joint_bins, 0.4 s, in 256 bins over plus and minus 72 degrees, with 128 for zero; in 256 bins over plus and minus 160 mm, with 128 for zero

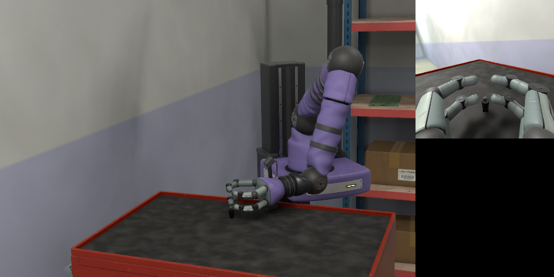R joints 4 50 -23 124 -112 68 -91, 435 -402 53, 9 -99 -5, -100 -9 1, 20, tips 18 -18 131, 18 18 131, -18 18 131, -18 -18 131. Torso joints 575. Camera 1918 -866 571, -94 26 -22, 28 96 -4

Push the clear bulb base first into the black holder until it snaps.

134 111 131 130 129 107 126 28 128 130 127 128 124 127 128 125 127 128 130 127 128
